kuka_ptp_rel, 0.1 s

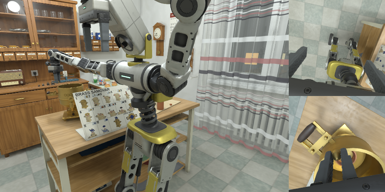R joints 94 81 -54 28 54 -108 -9, 247 -757 287, 0 0 -100, -75 -66 0, 16. L joints 158 33 -112 94 146 -107 58, 308 148 528, 0 0 -100, 0 -100 0, 110. Torso joints 467. Base. Camera 528 658 524, -60 -76 -27, -78 62 -1

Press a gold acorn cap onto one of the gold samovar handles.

R: PTP_REL {A1 -0.16, A2 0.22, A3 0.03, A4 0.30, A5 0.22, A6 -0.07, A7 0.08}
R: GRIP(0.3)
L: PTP_REL {A1 0.12, A2 0.07, A3 0.04, A4 0.13, A5 0.06, A6 -0.01, A7 0.10}
SET_base({forward 7.0, left 0.0, turn_left 0.08})
